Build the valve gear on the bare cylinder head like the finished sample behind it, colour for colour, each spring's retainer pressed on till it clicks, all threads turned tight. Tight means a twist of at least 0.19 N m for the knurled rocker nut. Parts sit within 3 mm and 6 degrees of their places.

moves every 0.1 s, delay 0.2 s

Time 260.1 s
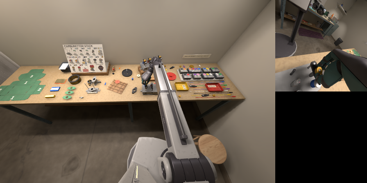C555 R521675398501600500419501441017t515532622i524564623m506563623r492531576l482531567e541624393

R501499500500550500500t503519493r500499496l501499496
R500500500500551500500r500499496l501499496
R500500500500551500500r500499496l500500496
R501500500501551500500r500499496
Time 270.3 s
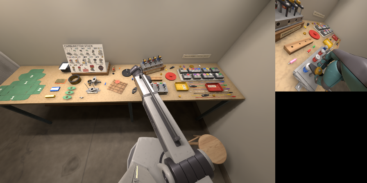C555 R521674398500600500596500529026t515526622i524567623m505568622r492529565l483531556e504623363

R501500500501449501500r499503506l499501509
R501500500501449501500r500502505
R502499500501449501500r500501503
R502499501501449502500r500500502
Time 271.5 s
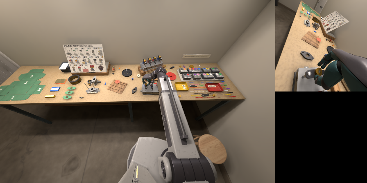C555 R521674397501600499413501549028t515526622i524569623m506569623r491531578l481533570e547623363

R502499501499449501500
R502499501499449500500
R501500501499452500500
R501500500499471501500
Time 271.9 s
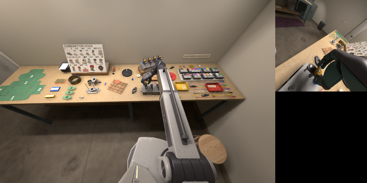C555 R521674397501600501403501474028t515526622i524569623m506569623r492531578l482532570e547623383

R501499500499490500500
hold
R501500501499500500500
Rt500502500i500496500m500498500
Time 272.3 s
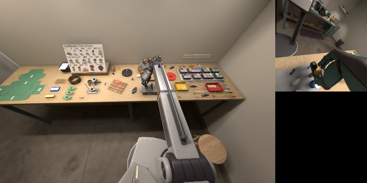C555 R521674397501600500425501434028t515526622i524569623m506569623r492531578l482532570e541623393

R502501500t500505500i500493499m500495500
R502501500i500492499m500495500
R502502500500501500500t500504500i500494499m500494500
Rt500499500i500501500m500494500
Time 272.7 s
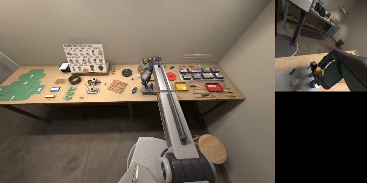C555 R521674397501600499425500434023t515527622i524565623m506567623r492531578l482532570e541624394

R502501501500501500500t500501500i499500500m500499500
Rt501509497i499496499m500497498r500500498l500500499
R501501501500501500500t502517495i499491498m499492496r500499496l501499496
R501501500500505500500t502519493i499489497m499489495
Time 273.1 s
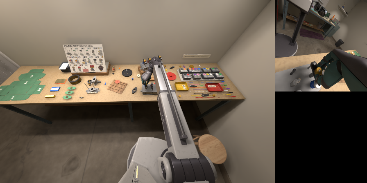C555 R521675397501600499424500435020t515528622i524564623m507563624r492531578l482532570e541624394

R501500500500522500500t501515495i498491498m499491497r500499496l502499496
R501500500500540500500t502516495i498491498m500491497r500499496l502500496
R501500500500548500500t502517494i498490498r500499496l501500496
R501500500500550500500t502519493m500490496r500499496l501499496
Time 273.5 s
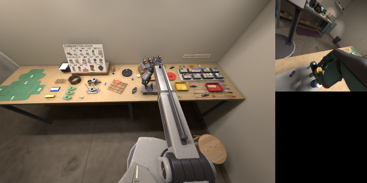C555 R521675397501600499415500448016t515531621i524563623m506563623r492530575l483531566e543624391

R501500501501551500500r500499496l500499496
R501500500501552500500t503519493r500499496l500500496
R501501500500550500500m499491496r500499496
R501501500500550499500r500500496l500501498
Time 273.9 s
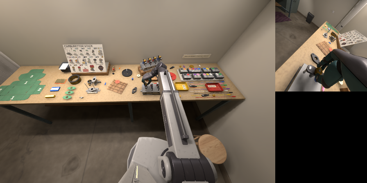C555 R521675398501600499401501510016t514531622i524562623m506562623r492529571l484531561e549624372

R502501500500550499500
R502501500500551499500r500500497
R501501500500551499500
R501501500500550499500
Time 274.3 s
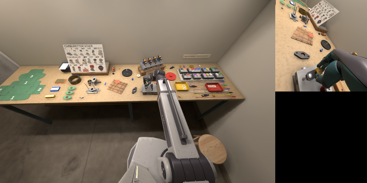C555 R521675398500600498444501583016t514530622i524561623m506562623r492529566l483531557e542624353

R501502500500551498500
R501502500500551498500
R502501500500550498500
R502501500499551499500
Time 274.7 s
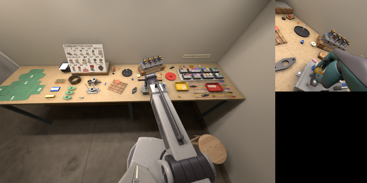C555 R521675398498600499518501598016t514531622i524562623m506562623r492528565l483531557e526624346

R502501500499552499500
R501501500498551498500
R501501500498550498500
R501501500498551499500
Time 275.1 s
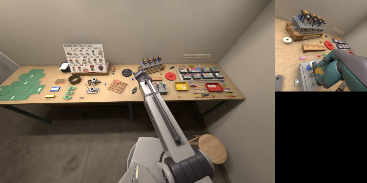C555 R521675398498600502581501558016t514530622i524561623m506562622r492528565l483531557e510624354

R501501500498551500500
R501501501498548500500
R501500501498529499500i498490497m500492497r500501498
R501500500498510500500
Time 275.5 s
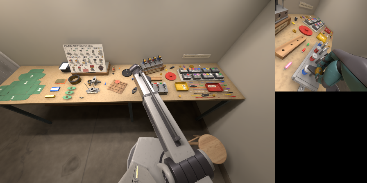C555 R522675398499600502599501485016t514530622i524561623m506562622r492528565l483531557e502624373

R501500500498502500500
hold
Rt504515495i498493499m500494498
Rt501505498i499498499m500498499r500500499
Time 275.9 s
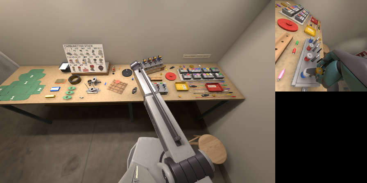C555 R522675398500600502592501460016t513530622i524561623m506562623r492529564l483531557e502624381

R501499500t500499500i501500500m500500499r500500501
Ri501500500m500501500r499500500
R500498500500497501500t500499500i500501500r500500499
R500499500500479501500m500501500r500500499
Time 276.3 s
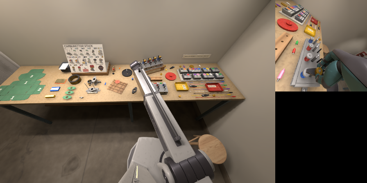C555 R522675398500600501592500460018t514530622i524562623m506563623r492529564l483531557e502624381

R501500500500461500500t500497500i499503500m500503500
R501499500501452500500i500504500m500504500
R501499500501450501500i500504499
R501500500501450501500i500502499r500500503l500499504
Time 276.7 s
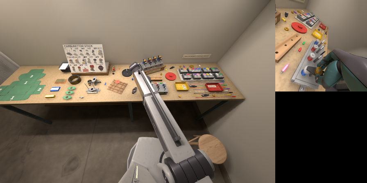C555 R521675397500600500599500489022t513528622i524565623m506565623r492529564l483531557e502624373

R502500500501451500500t501500500i500501500r499501506l500500504
R502500500501451500500l500500509
R502500500501451501500t501500500l500500505
R501499500501451501500t501500500r500501503l500500506
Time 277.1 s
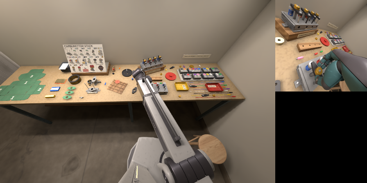C555 R521674398499600500580501560027t514526622i524568623m506569623r492529568l483531559e510623354

R501499500501451501500i500501500r500501503l500500505
R502500501501451501500r500501503
R502500501501450502500r500501503l500501502
R502499501501450502500r500500502l500501502
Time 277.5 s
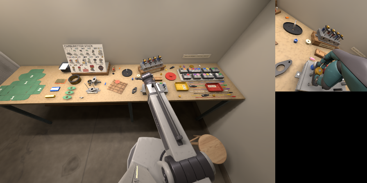C555 R521674397500600499527501596028t515526622i524568623m506569623r492530573l482531565e525623346

R502499501501450502500r500500502
R502499501500452502500l500501502
R502499501500454501500
R502499501500471501500
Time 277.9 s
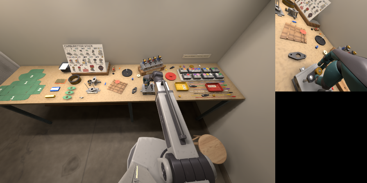C555 R521675397501600499446501584028t515526622i524569623m506569623r492531577l482531569e541623352

R501499501500489502500
hold
hold
hold
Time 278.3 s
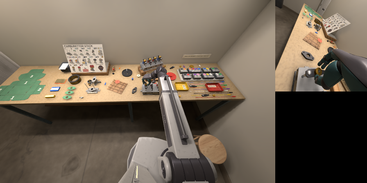C555 R521674397500600500415500553028t515526622i524569623m506569623r492531578l482532570e547623361

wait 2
R502501500t500503500i500496500m500496500
R502502500500501500500t500505500i500495500m500494500
Ri500494500
R502501500500501500500t500499500i500494499m500494500
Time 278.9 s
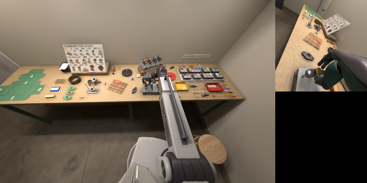C555 R521675397500600499415500553026t515527622i524568623m506568623r492531578l482532570e547624361

Ri500495499m500499499
R502501500500501500500t501507498i499497499m500496498
Rt502518494i498492498m500491496r500499497l501500498
R502500500500502500500t503528489i497486496m500485494r500499496l502499496
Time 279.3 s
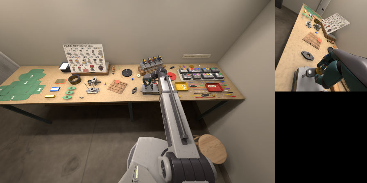C555 R521675397500600499416500554021t515527622i524563623m506563624r492531578l482532570e547624361

R502500500500509500500t503528488i497484496m499484493r500499496
R501500500500516500500r500499496l502500496
R501500500500518500500r500499496l501500496
R502500501500519500500r500499496l501499496
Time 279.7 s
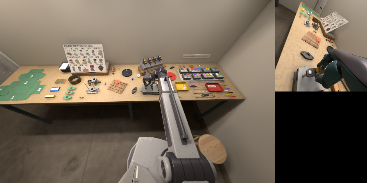C555 R522675397500600500420500560017t515531621i524563623m506563623r492530575l483531566e547624359

R502500501499519499500r500499496l501499496
R502500501500519499500t506527488r500499496l501500496
R503500501500520500500t507527488r500499496
R503501501500519500500r500499496l500500498
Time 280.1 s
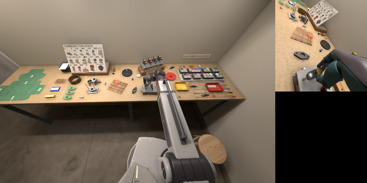C555 R521675397500600499439500580015t512531621i523561623m505562623r492529570l484530561e543624353

R503501501500519499500
R502500500500520499500r500500497l500500499
R502501500500520500500
R503501500500519500500
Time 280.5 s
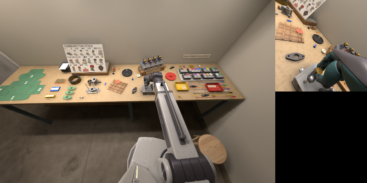C555 R522675397499600500462500592016t514531621i524561623m505562623r492528567l483530558e538624348

R503501500499519499500
R503501500499520499500r499501498
R502501500500519499500
R503501500500519499500
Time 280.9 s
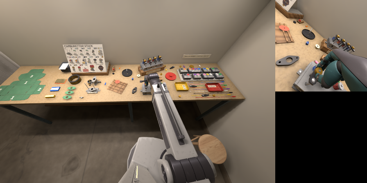C555 R521675398499600500494500600016t514531622i524562623m505562623r492528565l483531557e532624346

R503501500499520500500
R503501500499519500500
R503501500500514499500t510527488r500500498
R504501499500510499500
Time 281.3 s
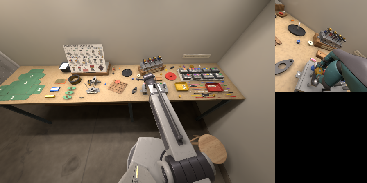C555 R521675398499600500523500597015t511531621i524560622m505562623r492529565l483531557e525624345

R504501499499508499500
R503501499499507500500t512528488
R501500500500499500500
R502500500500497500500
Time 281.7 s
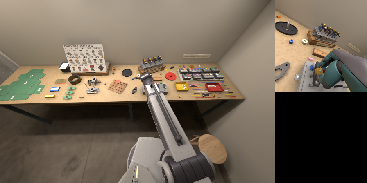C555 R521675398499600501538500592015t510531621i524560622m505562623r492529564l483531556e521624346

R502500500t513528487
hold
hold
Rt512524489i498489496m500487494
R503499500500500500500t505511497i499495499m500495498r500500499
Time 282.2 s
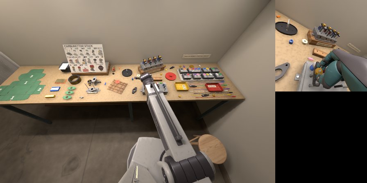C555 R521675398499600501537499593015t511531621i524560622m505562623r492529564l483531556e521624346

R503498499t499500500i499500500m500501500r500501500l500501500
R503498499t499499500i499500500r499500500l500500499
Ri499499500r500500499l500499500
Rt500499500i500499500m500501500r500499500l500499500
Rt500498500i500501500m500502500
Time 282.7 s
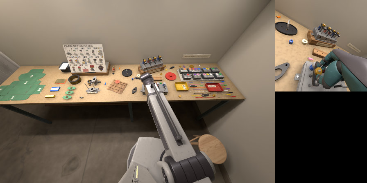C555 R521674397499600502537499593019t510529622i524563623m505564623r492529564l483531556e522623345

Rt501495500i499506500m500506500r500500503l500500502
Rt503496500i499507500l500500505
Rt503498500i499506499m501502500r499502507l500501510
Rt503501500i500502499m501500500r499501506l500501507
Ri500500499
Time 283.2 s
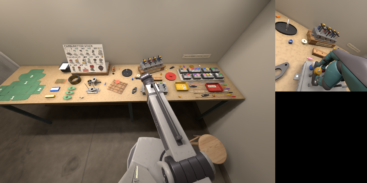C555 R522674397499600501537499593028t512525622i524568624m505569623r492528567l482530558e521623345

Ri500499500r500501503l500501502
Rr500501503l500501502
Rr500501503l500501502
Rr500501503l500501505
Rt501501500i500499500m500498500
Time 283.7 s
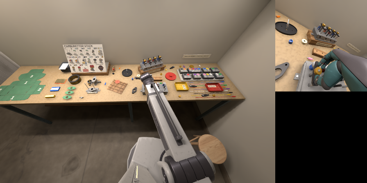C555 R522674397499600501537499593028t514526622i523569623m506569623r491530575l482532566e521623345

Rt501504500i500496500m500495500
R501501501i500496500m500495500
R501501501500501500500t500504500i500495500m500495500
R500501501t500499500i500495500m500495500
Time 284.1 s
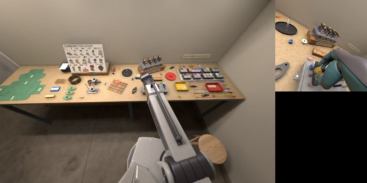C555 R522674397499600501537499593023t515528622i523567623m506566623r491531578l482532570e521623345

Rm500499500
R501501500499501500500t501511497i499495499m500494498r500500498l501500500
Rt503523492i499491498m500489495r500499496l501499497
R501500500500502500500t504529487i498485495m499484492l502499496
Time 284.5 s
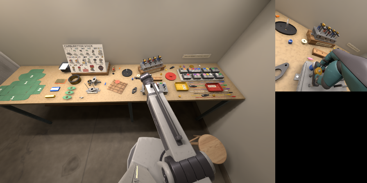C555 R521675398499600501538499592020t515528622i524564623m506563624r491531578l482532570e521624346

R501500500500509500500t504527488i498484495r500499496l502499496
R501500501500516500500t504528488i497483495m499484493r500499496l502500496
R501500501500518500500r500499496l501499496
R501500500500519500500r500499496l501499496
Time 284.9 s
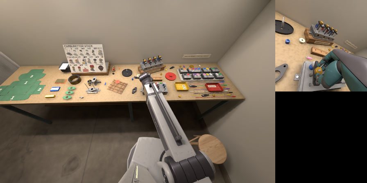C555 R521675397499600501547499588016t513531621i525563623m505562623r492530574l483531565e519624346

R501500500500519500500t508528488r500499496l500499496
R501500500500519500500t510528488r500499496
R502500500499519500500i497485495m499484492r500499496
R502500500499518500500m499483492r500499496l500501499
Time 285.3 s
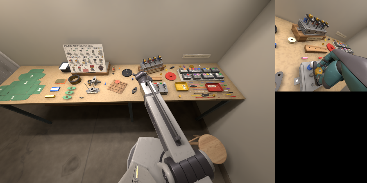C555 R521675397499600502568499574015t510531621i524561623m506562623r492529570l484530560e513624350

R502500500499514500500t512528488i497486496r500500496l501501499
R502500499500510500500
R501500500500507500500t514528487r500500497l500501499
R501500500499506500500
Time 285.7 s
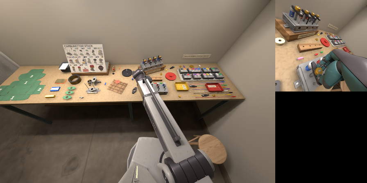C555 R521675398500600501584500554014t509532621i525561622m505562623r492528566l483530558e509624355

R501500500499507500500
R501500500500507500500t516528487i496485495r500501498
R501500500500498500500
hold
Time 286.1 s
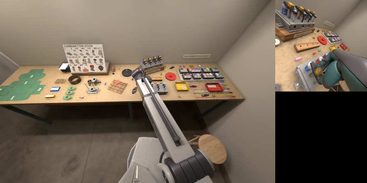C555 R521675397500600501590500544013t509532621i525560622m505561623r492528564l483531556e507624357

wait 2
Rt516528486i495483494
Rt511519493i497489497m501490496
R501499501t502505499i499497499m500498499r500500499
Rt499500500i501500500m499500500r500499500
R501498500i500501500m499500500r499500500
